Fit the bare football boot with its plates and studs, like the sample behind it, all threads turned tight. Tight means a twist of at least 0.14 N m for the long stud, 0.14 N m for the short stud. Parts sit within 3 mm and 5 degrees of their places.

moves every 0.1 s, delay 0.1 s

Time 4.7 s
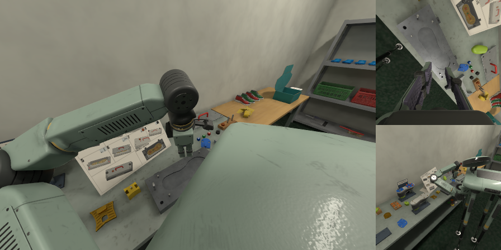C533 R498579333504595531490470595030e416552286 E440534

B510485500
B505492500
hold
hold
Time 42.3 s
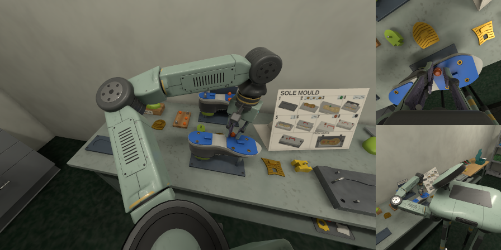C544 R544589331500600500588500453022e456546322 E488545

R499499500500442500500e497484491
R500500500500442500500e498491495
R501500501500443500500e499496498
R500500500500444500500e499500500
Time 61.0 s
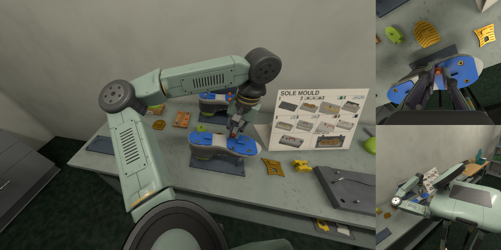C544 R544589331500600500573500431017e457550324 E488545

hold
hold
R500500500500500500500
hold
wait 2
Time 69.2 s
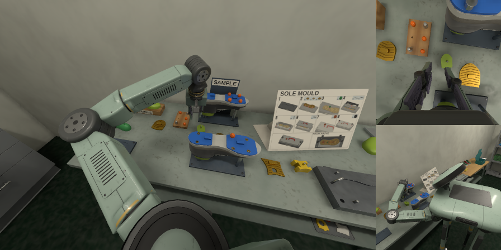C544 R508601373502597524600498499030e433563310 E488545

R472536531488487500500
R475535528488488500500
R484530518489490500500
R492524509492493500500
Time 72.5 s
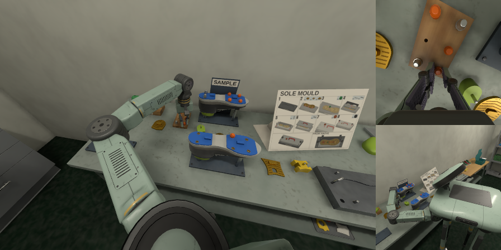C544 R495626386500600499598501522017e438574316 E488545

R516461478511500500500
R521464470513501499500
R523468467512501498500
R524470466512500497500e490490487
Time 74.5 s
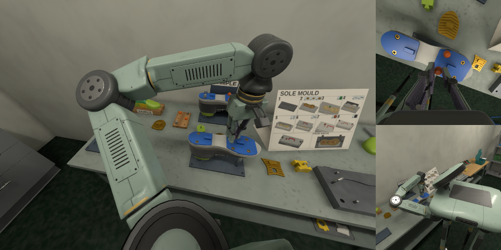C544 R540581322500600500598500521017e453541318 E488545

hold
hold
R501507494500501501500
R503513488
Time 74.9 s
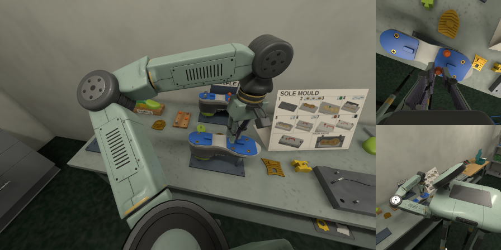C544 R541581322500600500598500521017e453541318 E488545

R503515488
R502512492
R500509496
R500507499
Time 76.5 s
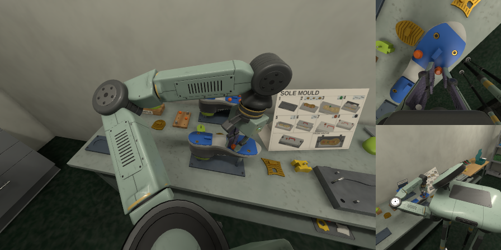C544 R541588317499600500550500414017e454549322 E488545

hold
R501497500500477500510e495483491
R501498500500454500505
R500500500500443500500e494477486
R500503500500443500500e496492494
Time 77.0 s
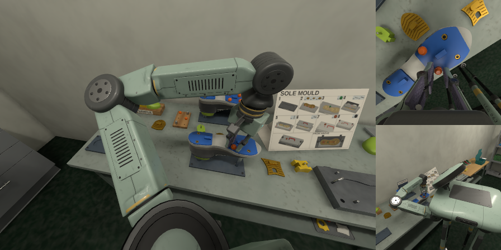C544 R542588317499600500575501434025e453543319 E488545

R500504500500443500500e498499498
R500503500500451500478e500508504
R500502500500489500500e503520512
R500501500500531500500
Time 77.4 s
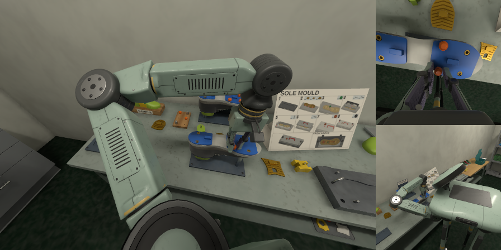C544 R542589317499600500600501510018e453544320 E488545

R500501500500553500500e504518510
R500501500500558500500e501510505
R500501501500558499500e501505502
R501501501499550500510e498496498
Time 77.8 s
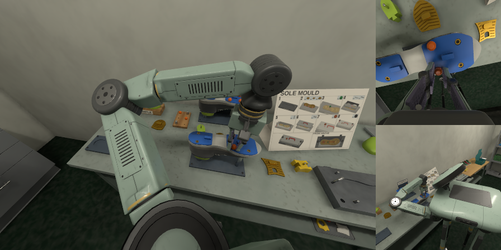C544 R542589317499600500586501449017e454549322 E488545

R501501500500511500505e495481489
R501500500500469500500
R500499500501447500500e495478487
R499500500500443500500e497488492
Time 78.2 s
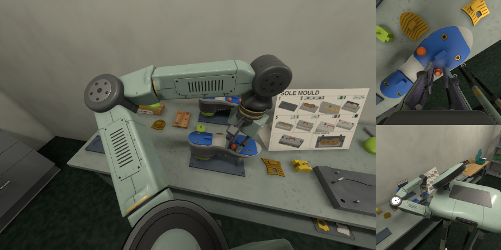C544 R542589317499600500581501442022e453541318 E488545

R500500500500443499500e498497497
R500500500500450500478e500505503
R500500500500490500500e503519512
R500500500500531500500
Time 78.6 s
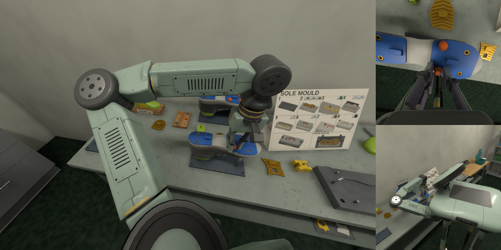C544 R542589317499600500600501507019e453541317 E488545

R500500500500553500500e504521512
R500500501500558500500e503511506
R500500501500558500500e501504502
R501500501500549500510e500501501
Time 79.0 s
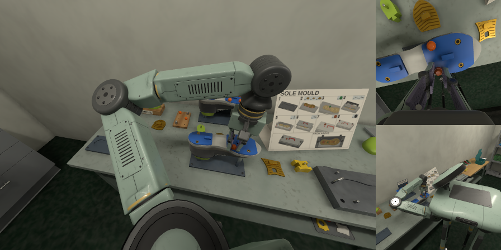C544 R542589317499600500586501449017e454549322 E488545

R501500500500511500505e497489494
R501500500500468500500
R500500500500447500500
R499500500500444500500e496483489
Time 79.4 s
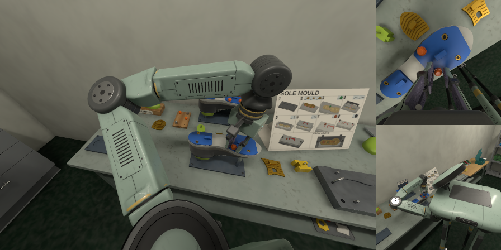C544 R542589317499600500575501434022e454545320 E488545

R499500500500443500500e498497498
R500500500500450500478e500504502
R500500500500489500500
R500500500500531500500
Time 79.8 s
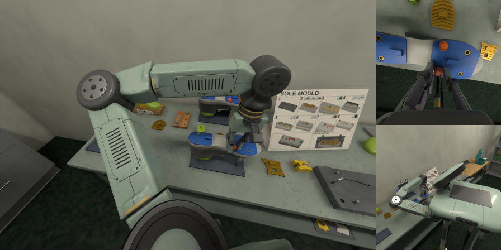C544 R542589317499600500600501507019e453541318 E488545

R500500500500553499500e504523513
R500500500500557499500e504516509
R500500500500558500500e502506504
R500500500500549500510e502506503
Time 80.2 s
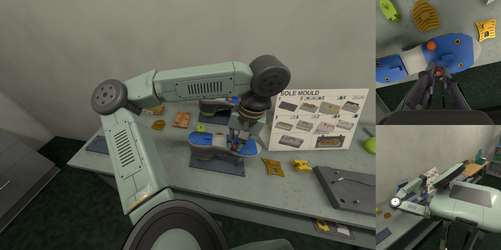C544 R542590317500600500580500440017e454550323 E488545

R500499500500510500505
R500500500500469500500
R500500500500447500500e493468482
R500500500500444500500e495476486
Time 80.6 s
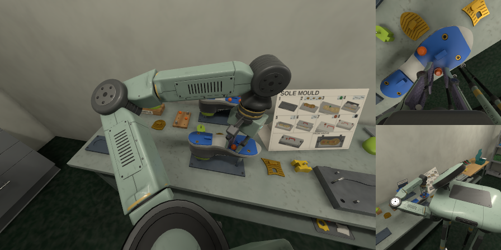C544 R542589317500600500575500434022e454547321 E488545

R500500500500442500500e498488492
R501500500500451500478e500501500
R500500500500490500500
R500499500500532500500
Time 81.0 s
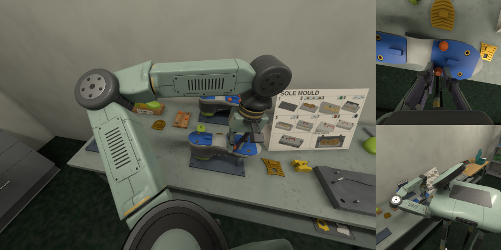C544 R542589317499600500600501508019e453541317 E488545

R500500500500553500500
R500499500500557500500e504517510
R500499500500557500500e500500500
R500499500499549500510e499500500
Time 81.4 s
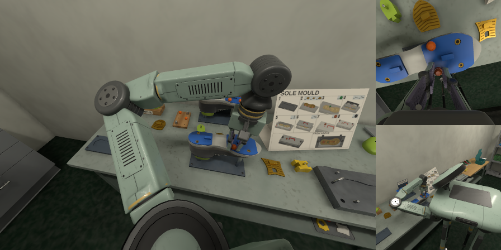C544 R542589317499600500580501440017e454550322 E488545

R501499500499511500505
R501500500500468500500
R500500500501446500500
R499500500501442500500e494477485
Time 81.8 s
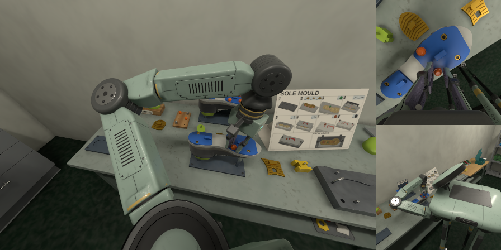C544 R542589317499600500581501442022e453543319 E488545

R499500500500443500500e497488492
R500500500500451499478e499500499
R500500500500490500500
R500500500500532500500
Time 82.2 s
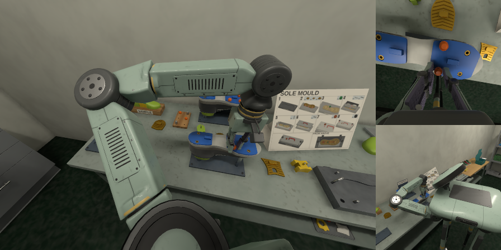C544 R542589317500600500599500511018e453542318 E488545

R500500500500553500500
R500500500500557500500e504518510
R500500500499557500500e500500500
R501500500499550500510e500500500
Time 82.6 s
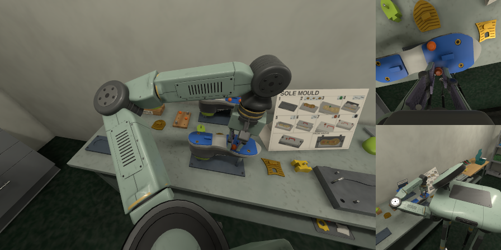C544 R542589317499600500580501440017e454549322 E488545

R501500500500511500505
R501500500500469499500
R500500500500448500500
R499500500500443500500e496480488
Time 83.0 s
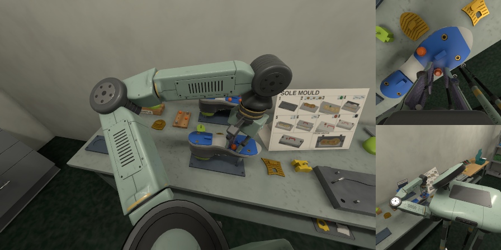C544 R542589317500600500581500441022e453543319 E488545

R500500500500442500500e498492495
R500500500500450500478e499499499
R500500500500489500500
R500499500500531500500
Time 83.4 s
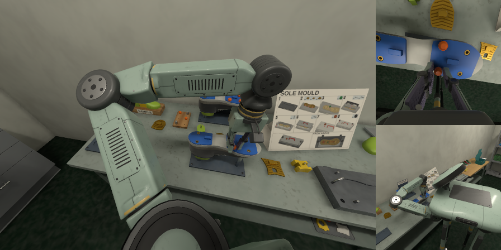C544 R542589317499600500599501510018e453542318 E488545

R500499500500553500500e506527516
R500499500500556500500e503515509
R500499500500558499500e500505502
R500499500499553499500e501505502
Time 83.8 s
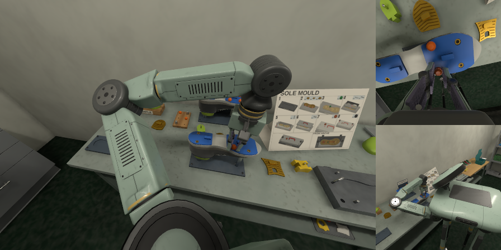C544 R542589317499600500586501448017e454549322 E488545

R501499500500534500500
hold
R501499500500502500500
hold
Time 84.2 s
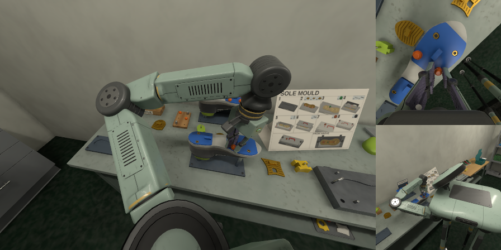C544 R542590317499600500550500413017e455551323 E488545

R501499500500496500510
R501499500500476500505
R501499500500455500500e493473485
R500500500500444500500
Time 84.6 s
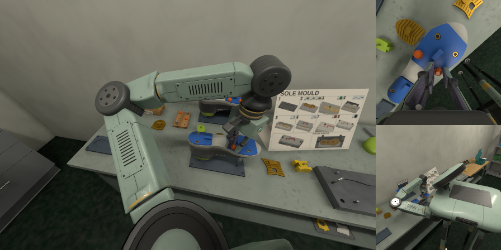C544 R542589317499600500568500426022e454546320 E488545

R499500500501442500500e495482488
R499500500501443500500e498497497
R500500500500452499478e499500499
R500500500500490499500
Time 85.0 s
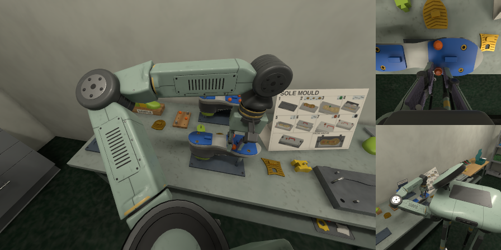C544 R542589317499600500600501500021e453541317 E488545

R500500500500532500500
R500500500500553500500
R500500500499558500500e505519511
R500500500499557500500e501503502
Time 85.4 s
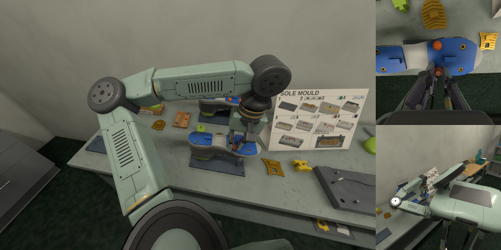C544 R542589317500600500591500458017e454550322 E488545

R500500500500549500510e501500500
R500500500500510500505e498491495
R500500500500469500500
R500500500500447500500
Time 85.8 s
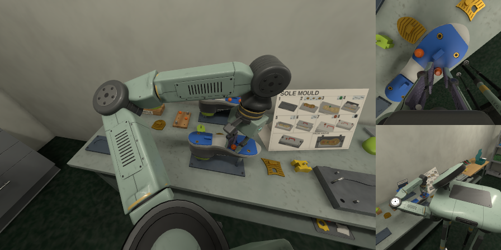C544 R542589317499600500568500427022e453545320 E488545

R500500500500443500500e496481488
R500500500500443500500e499495496
R500500500500450500478e499499499
R500500500500489500500
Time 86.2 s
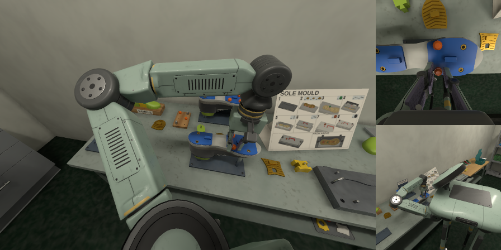C544 R542589317499600500599501490022e453540317 E488545

R500499500500531500500
R500500500500553500500
R500500500500557499500e504519510
R500499500500558499500e500505502
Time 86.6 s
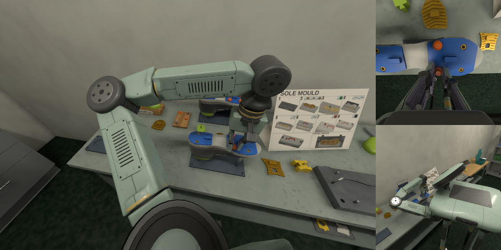C544 R542589317499600500591501458017e454549322 E488545

R500499500500549500510e500500500
R501499500500511500505
R501500500500469500500e495477487
R500500500500447500500e493472483
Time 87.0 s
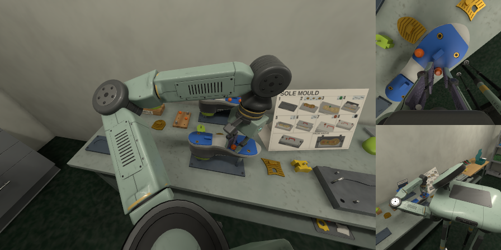C544 R542589317499600500568501426022e454545320 E488545

R499500500500442500500e496483489
R500500500500443499500e498499498
R500500501500450499478e500504502
R500500500500489500500
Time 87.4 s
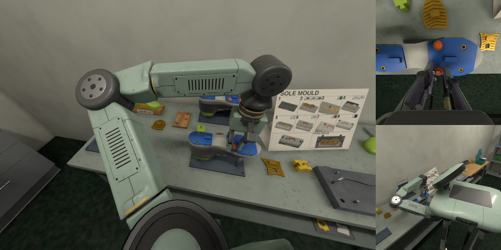C544 R542589317500600500600500500021e452542318 E488545

R500500500500531500500
R500500500500553500500e506523513
R500500500500557500500e505517509
R500500500500557500500e502506503
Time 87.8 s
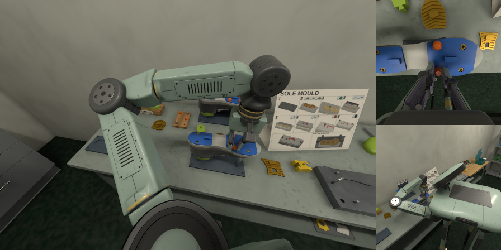C544 R542589317500600500595500468017e454548322 E488545

R500500500500550500510e502505503
R500500500500510500506
R500500500500469500500
R500500500500447500500e493469482
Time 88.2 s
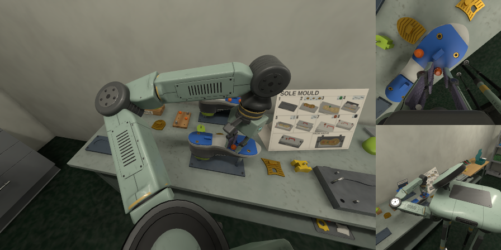C544 R542590317500600500568500427023e454548321 E488545

R500499500500442500500e495475485
R500500500500442500500e498487492
R500500500500451500477e500502501
R500500500500489500500
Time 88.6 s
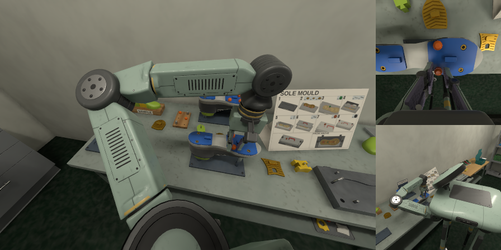C544 R542589317499600500600501499022e453541318 E488545

R500500500500531499500
R500500500500553499500e506527515
R500500500500557500500e504516509
R500500500500558500500e500502501
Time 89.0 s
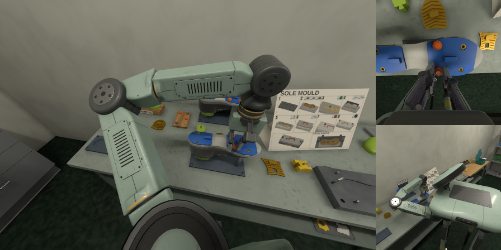C544 R542589317500600500591500458017e454550323 E488545

R501500500500549500510e501501501
R501500500500511500505
R500500500500469500500
R499499500500447500500
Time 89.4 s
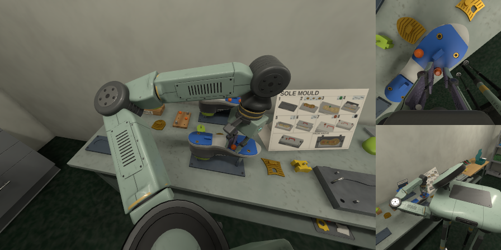C544 R542590317500600500567500426022e454547321 E488545

R500499500500442500500e495475485
R500500500500442500500e498487492
R500500500500450500478e500500500
R500500500500489500500
